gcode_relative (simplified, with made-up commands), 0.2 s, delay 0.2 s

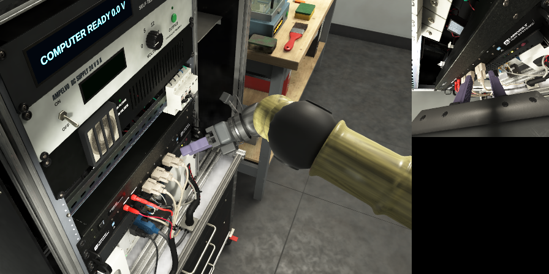R 662 313 310, 23 85 -48, 53 -52 -66, 36. Camera 46 497 966, 68 -25 -69, -34 -94 0

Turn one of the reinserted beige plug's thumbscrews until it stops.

G91 G1 X-2.8 Y7.5 Z-1.8 A-7.2 B-7.1 C-0.1 S36.5
